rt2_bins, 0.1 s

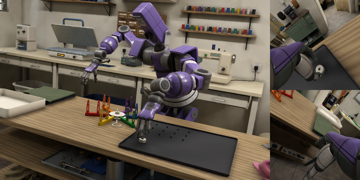R 371 -389 71, 0 0 -100, 96 30 0, 96, tips 15 -12 123, 21 106 124, 4 106 125, -13 107 122. L 626 497 47, 0 0 -100, -90 -43 0, 37, tips 15 -21 125, 24 -73 125, 7 -73 125, -10 -40 66. Base. Camera 1404 1348 489, -63 -75 -22, -78 62 9

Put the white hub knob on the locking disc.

0 128 128 128 128 128 128 0 128 128 128 128 128 128 128 128 128 128 128 128 128 128 123 128 128 128 157 128 128 128 128 128 128 128 128 128 128 128 128 128 128 128
